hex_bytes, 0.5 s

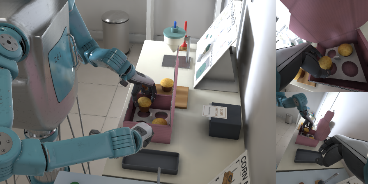R -2 795 828, -4 94 33, 62 -23 75, 25, tips 15 26 125, 21 67 125, 4 67 126. L 26 882 1166, 3 100 -8, -92 0 -39, 32, tips 15 -13 124, 15 -76 125, 6 -44 67. Base. Camera 1785, 0 58 81, 100 0 0

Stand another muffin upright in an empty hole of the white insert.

800800800800800800BC08008008008008008008008008007CD8009DB800800800D35800800800800800800800800800800800800
